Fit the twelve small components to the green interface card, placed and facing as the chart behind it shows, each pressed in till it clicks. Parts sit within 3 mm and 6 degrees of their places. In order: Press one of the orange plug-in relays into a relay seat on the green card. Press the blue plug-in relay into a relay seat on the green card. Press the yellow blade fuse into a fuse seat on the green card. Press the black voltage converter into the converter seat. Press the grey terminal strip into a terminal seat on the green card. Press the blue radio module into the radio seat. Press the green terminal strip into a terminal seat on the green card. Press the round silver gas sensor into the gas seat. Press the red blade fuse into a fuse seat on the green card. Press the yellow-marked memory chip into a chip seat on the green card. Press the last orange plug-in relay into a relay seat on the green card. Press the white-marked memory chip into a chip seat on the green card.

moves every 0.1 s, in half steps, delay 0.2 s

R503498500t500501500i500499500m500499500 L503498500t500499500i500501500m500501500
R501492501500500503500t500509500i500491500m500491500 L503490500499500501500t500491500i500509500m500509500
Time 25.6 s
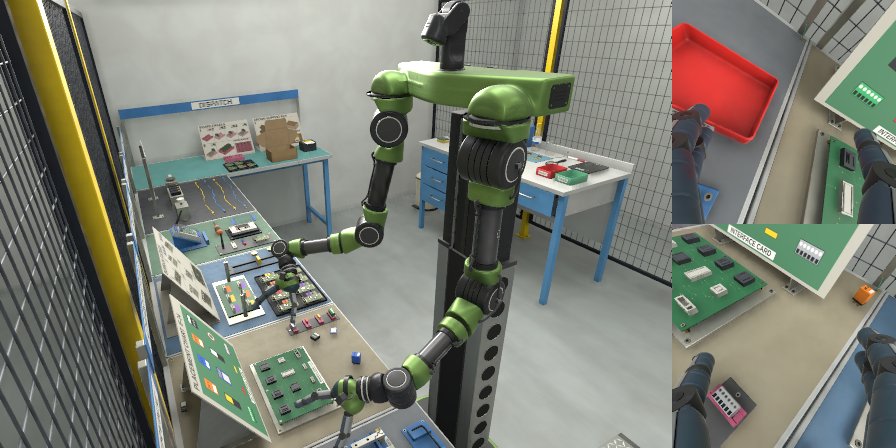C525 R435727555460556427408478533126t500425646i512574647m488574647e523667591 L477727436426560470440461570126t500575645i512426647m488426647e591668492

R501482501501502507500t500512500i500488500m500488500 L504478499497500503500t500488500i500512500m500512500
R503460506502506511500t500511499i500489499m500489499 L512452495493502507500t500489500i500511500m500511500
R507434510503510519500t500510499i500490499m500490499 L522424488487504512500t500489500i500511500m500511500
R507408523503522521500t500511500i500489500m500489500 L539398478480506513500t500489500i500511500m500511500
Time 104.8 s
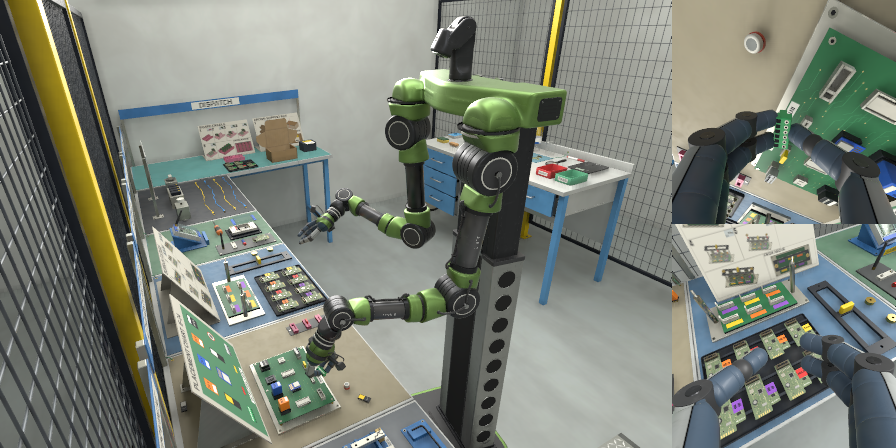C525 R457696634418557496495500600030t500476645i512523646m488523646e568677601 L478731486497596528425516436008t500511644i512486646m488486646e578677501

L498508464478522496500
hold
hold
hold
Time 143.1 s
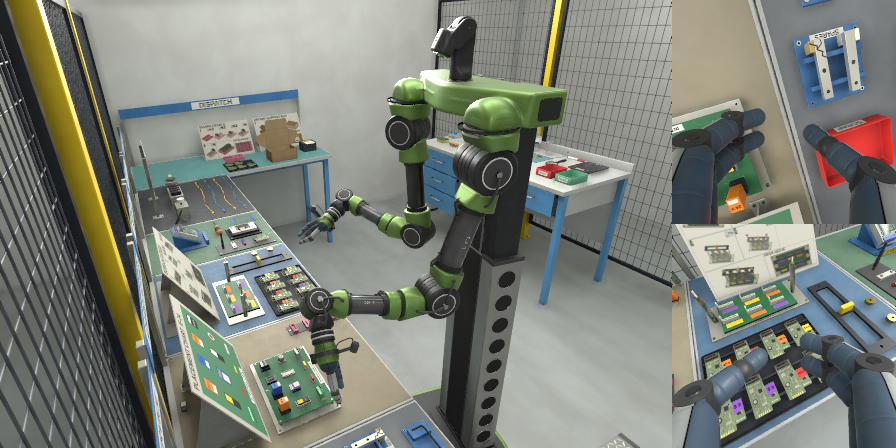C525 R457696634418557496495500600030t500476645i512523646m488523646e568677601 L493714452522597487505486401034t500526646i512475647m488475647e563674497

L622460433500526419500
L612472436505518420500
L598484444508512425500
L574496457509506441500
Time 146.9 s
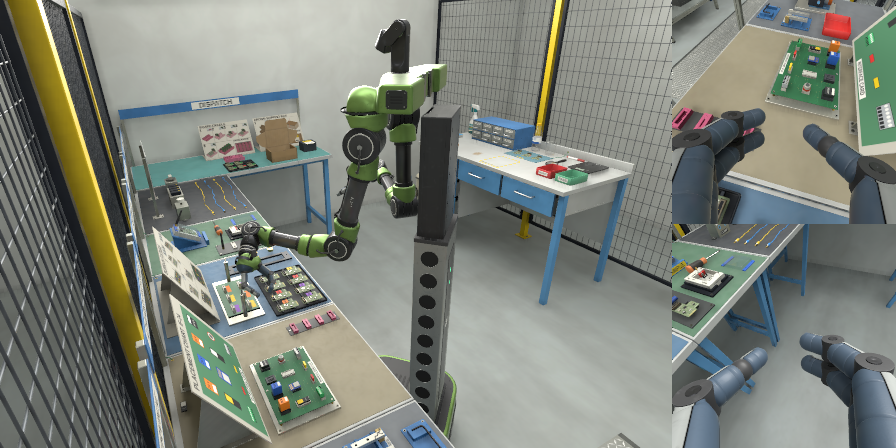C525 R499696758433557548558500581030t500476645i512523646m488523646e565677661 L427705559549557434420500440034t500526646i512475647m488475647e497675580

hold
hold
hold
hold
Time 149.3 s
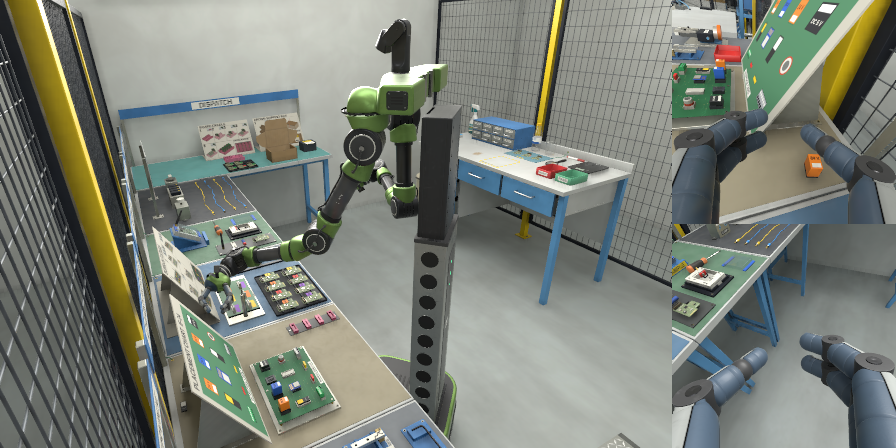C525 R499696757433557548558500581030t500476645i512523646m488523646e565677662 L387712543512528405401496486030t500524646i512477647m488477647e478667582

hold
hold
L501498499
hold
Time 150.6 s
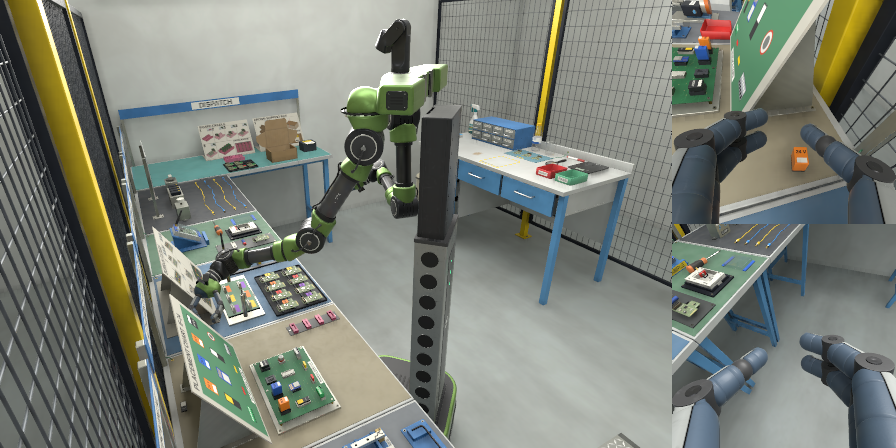C525 R499696757433557548558500581030t500476645i512523646m488523646e565677662 L381718537514546412401497483030t500524646i512477647m488477647e472665579

L469550472554492506500
L465548483545498502500
L469536493534502502500
L479526498523504501500
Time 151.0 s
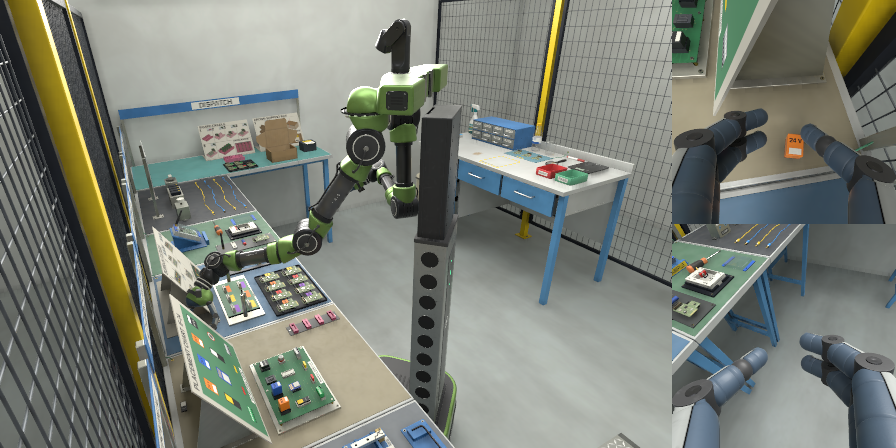C525 R499695757433557548558500581030t500476645i512523646m488523646e565677662 L377727531516571432403499475030t500524646i512477647m488477647e469663574

hold
L497506500
hold
hold
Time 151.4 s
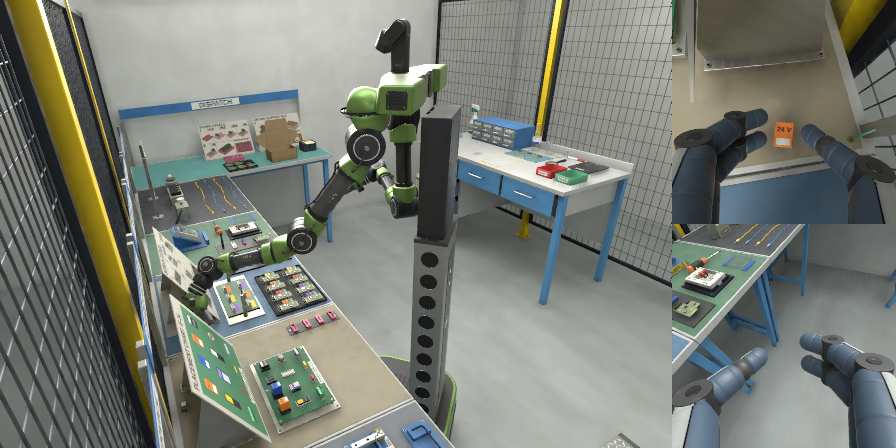C525 R499696757434557548558500581030t500476645i512523646m488523646e565677662 L374732531515579441403501477030t500524646i512477647m488477647e465660571

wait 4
L503496500
hold
hold
hold
L501506501
L501514501503500500500
L501524501503502500500
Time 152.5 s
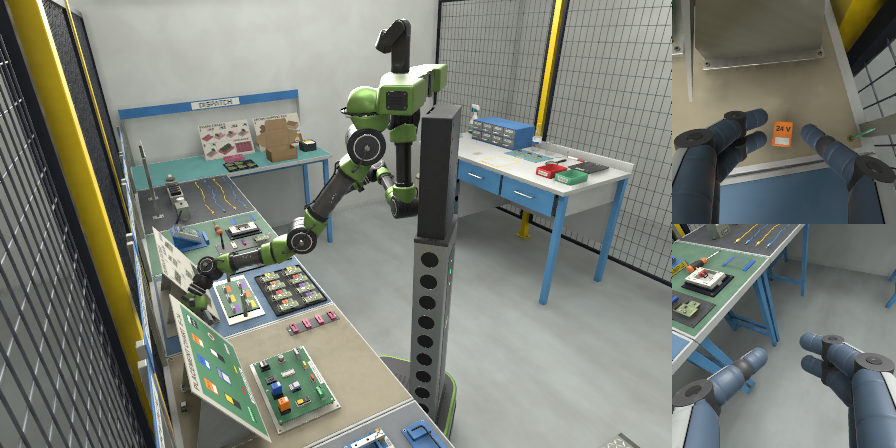C525 R499696757434557548558500581030t500476645i512523646m488523646e565677662 L374732531515580441403501477030t500524646i512477647m488477647e465660571

L503532500
L503536500
L503534500
L503526500
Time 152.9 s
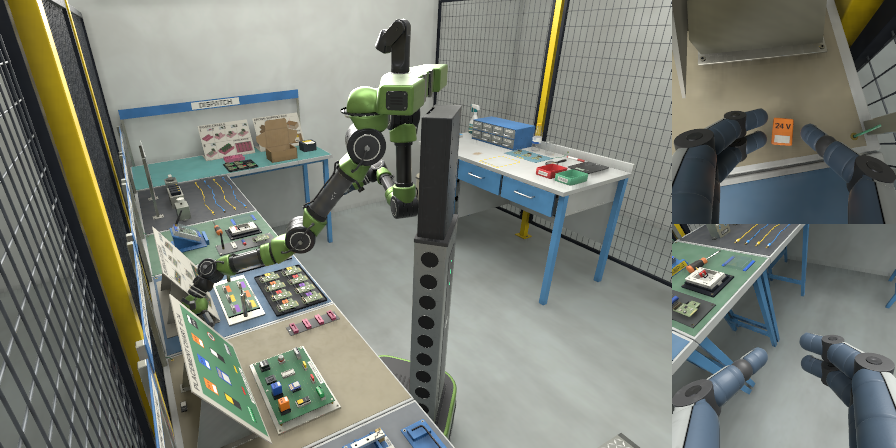C525 R499696757434557548558500581030t500476645i512523646m488523646e565677662 L373735531515580442403501478030t500524646i512477647m488477647e463659571

L503516500
L503508500
L503502500
hold
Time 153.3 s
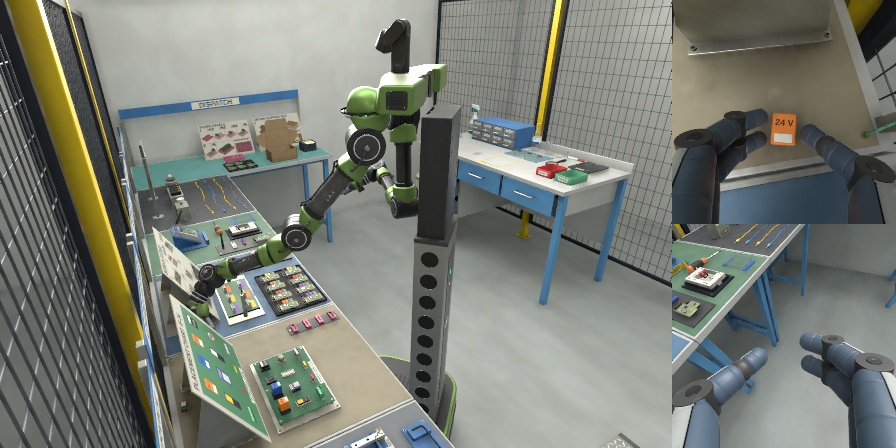C525 R499696757434557548558500581030t500476645i512523646m488523646e565677662 L373740531514580442403502478030t500524646i512477647m488477647e460657571

hold
Lt500496500i500505500m500505500
Lt500495500
Lt500495500i500506500m500505500
Lt500495500i500506500m500506500
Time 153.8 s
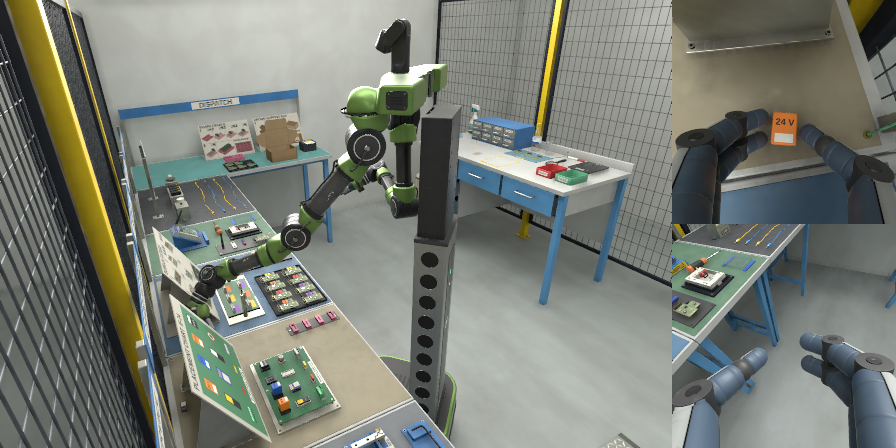C525 R499696757434557548558500581030t500476645i512523646m488523646e565677662 L373741531514580442402501478026t500522646i512479647m488479647e460656571

Lt500495500i500506500m500505500
Lt500499499i500501499m500501499
Lt500488495i500509496m500509496
Lt500477488i500518492m500518492
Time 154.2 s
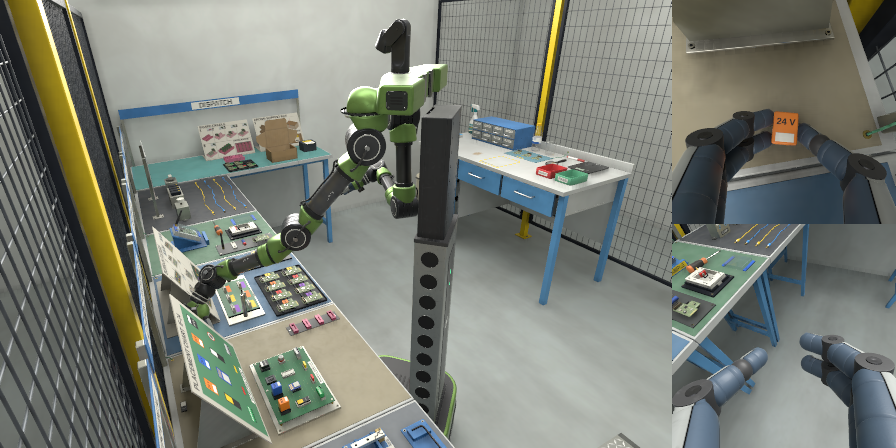C525 R499696757434557548558500581030t500476645i512523646m488523646e565677662 L373741531514580442402501478018t500518646i512483648m488483647e460656571

Lt500470483i500524489m500524489
L503488500500498500500t500472484
L507480505501492504500t500473486i500525489
L520466519510470518500i500525488
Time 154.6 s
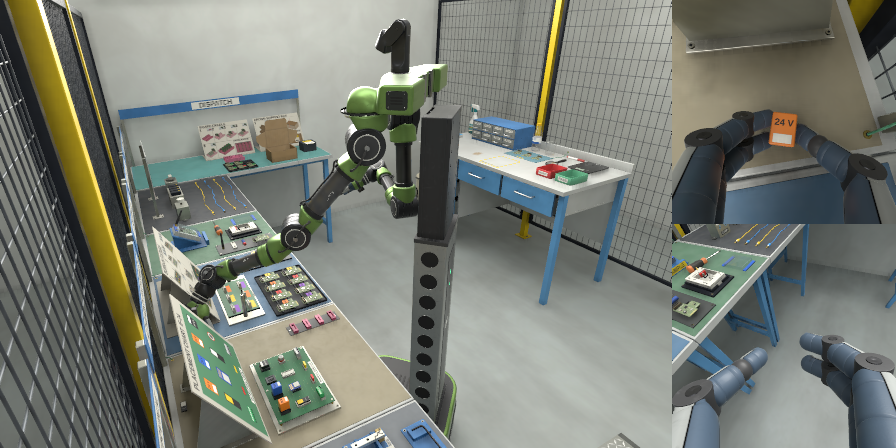C525 R499696757434557548558500581030t500476645i512523646m488523646e565677662 L373741531514580442403501478014t500515644i512484646m488484646e460656571

L536458537522442534500
L551452551533422546500
L560450554537412550500
L563452551540410553500
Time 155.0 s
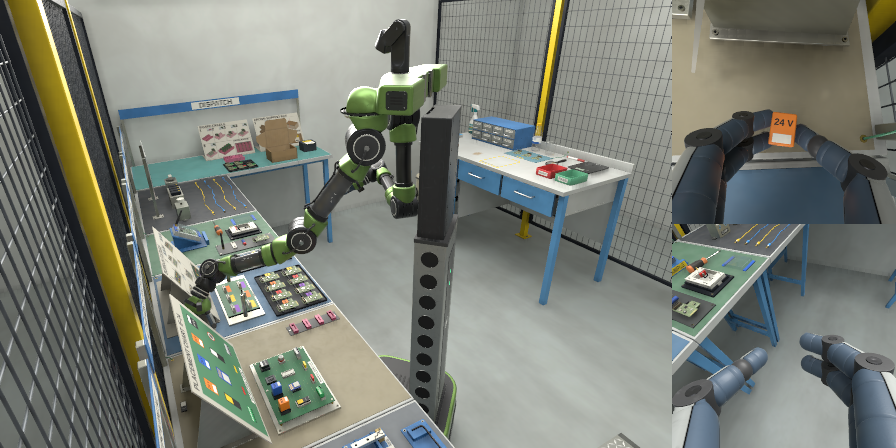C525 R499696757434557548558500581030t500476645i512523646m488523646e565677662 L376736535515586451409493460014t500515644i512484646m488484646e465660571

L564456544543408553500
L565460533546406550500
L565464522547404549500
L566468508549402548500
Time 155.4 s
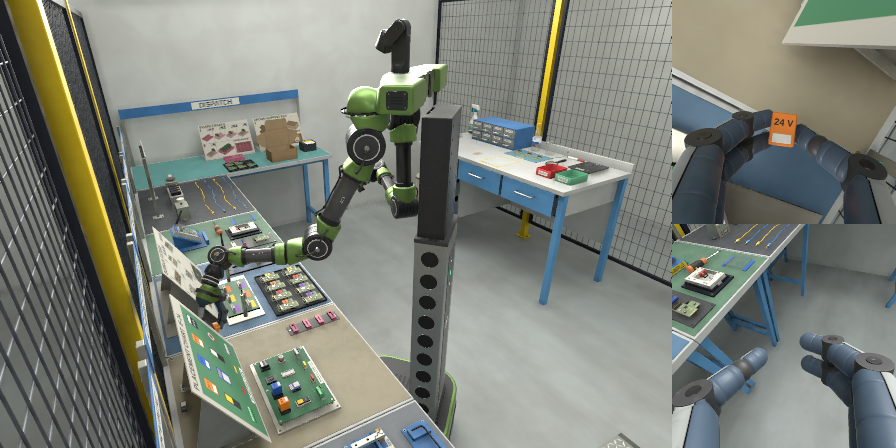C525 R499696757434557548558500581030t500476645i512523646m488523646e565677662 L386729544506597477443484419014t500515644i512484646m488484646e477668572

L565472495549402545500
L565476482550400541500
L562480471552400539500
L560484459552400537500
